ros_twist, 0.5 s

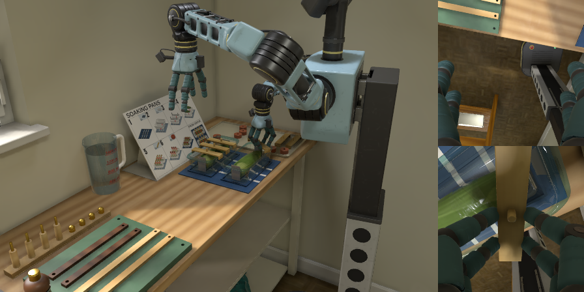R 330 -196 114, 0 -1 -100, -62 -79 1, 21, tips 19 -18 130, 19 19 131, -19 18 131, -19 -19 130. L 385 340 465, 0 0 -100, 0 -100 0, 112, tips 19 66 131, 19 -66 131, -19 -66 131, -19 66 131. Base. Camera -126 1341 824, 35 -84 -41, -92 -38 -2

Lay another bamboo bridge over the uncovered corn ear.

right_twist: {linear: {x: 0.041, y: 0.154, z: -0.001}, angular: {x: -0.01, y: 0.01, z: 0.70}}
right_gripper: {position: 0.007}
right_thumb: {thumb_x: -0.002, thumb_y: -0.002, thumb_z: 0.002}
right_index: {index_x: 0.000, index_y: 0.000, index_z: 0.000}
right_middle: {middle_x: 0.000, middle_y: 0.000, middle_z: 0.000}
right_ring: {ring_x: 0.000, ring_y: 0.000, ring_z: 0.000}
left_twist: {linear: {x: 0.000, y: 0.001, z: 0.000}, angular: {x: 0.00, y: 0.00, z: 0.00}}
left_gripper: {position: 0.112}
left_thumb: {thumb_x: 0.000, thumb_y: 0.000, thumb_z: 0.000}
left_index: {index_x: 0.000, index_y: 0.000, index_z: 0.000}
left_middle: {middle_x: 0.000, middle_y: 0.000, middle_z: 0.000}
left_ring: {ring_x: 0.000, ring_y: 0.000, ring_z: 0.000}
cmd_vel: {linear: {x: 0.000, y: 0.000}, angular: {z: 0.000}}
